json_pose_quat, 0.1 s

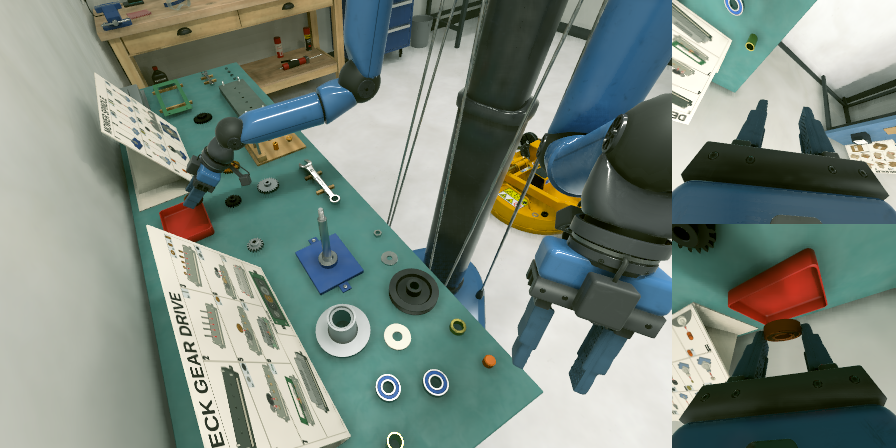R 524 -465 107, 58 -39 -71, 56 83 0, 46. L 445 333 315, 48 15 -86, -30 95 0, 44. Base. Camera 664 276 673, -43 -51 -75, -71 70 -7
{"right": {"position": [0.524, -0.465, 0.107], "rotation": [0.363, 0.269, 0.885, -0.110], "gripper": 0.046}, "left": {"position": [0.445, 0.333, 0.315], "rotation": [0.257, -0.148, 0.954, 0.040], "gripper": 0.044}, "base": [0.000, 0.000, 0.000]}

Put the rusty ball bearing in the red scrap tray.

{"right": {"position": [0.545, -0.487, 0.091], "rotation": [0.367, 0.276, 0.881, -0.116], "gripper": 0.036}}
